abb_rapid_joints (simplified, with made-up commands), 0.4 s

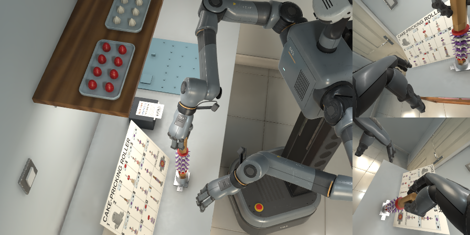R joints 95 40 -86 98 79 -53 41, 587 92 1111, -7 -6 -100, 72 68 -9, 23, tips 16 26 123, 25 66 125, 6 65 124, -13 41 57. L joints 22 93 -35 131 50 -54 61, 530 300 1050, 1 0 -100, -100 0 -1, 96, tips 17 13 122, 29 -106 123, 6 -107 125, -18 -107 121. Torso joints 737. Base. Camera 841 835 2437, -16 -53 -83, -96 28 1
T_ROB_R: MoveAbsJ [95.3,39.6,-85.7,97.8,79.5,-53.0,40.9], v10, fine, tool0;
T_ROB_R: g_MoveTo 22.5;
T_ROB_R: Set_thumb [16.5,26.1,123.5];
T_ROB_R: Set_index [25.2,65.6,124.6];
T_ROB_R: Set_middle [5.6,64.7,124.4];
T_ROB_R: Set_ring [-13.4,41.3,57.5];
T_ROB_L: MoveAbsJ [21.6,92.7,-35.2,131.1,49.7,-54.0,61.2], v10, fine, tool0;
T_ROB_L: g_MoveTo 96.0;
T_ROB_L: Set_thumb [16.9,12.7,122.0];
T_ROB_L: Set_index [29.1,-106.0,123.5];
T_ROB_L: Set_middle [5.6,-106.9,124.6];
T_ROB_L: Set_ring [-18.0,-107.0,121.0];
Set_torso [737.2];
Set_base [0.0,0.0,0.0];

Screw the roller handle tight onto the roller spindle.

T_ROB_R: MoveAbsJ [100.2,31.9,-89.9,96.7,69.4,-73.9,94.4], v80, fine, tool0;
T_ROB_R: g_MoveTo 7.4;
T_ROB_R: Set_thumb [18.4,40.3,120.2];
T_ROB_R: Set_index [24.2,57.6,122.6];
T_ROB_R: Set_middle [5.6,58.3,122.1];
T_ROB_R: Set_ring [-13.3,41.4,57.0];
T_ROB_L: MoveAbsJ [21.5,92.6,-35.3,131.0,49.6,-54.0,61.2], v10, fine, tool0;
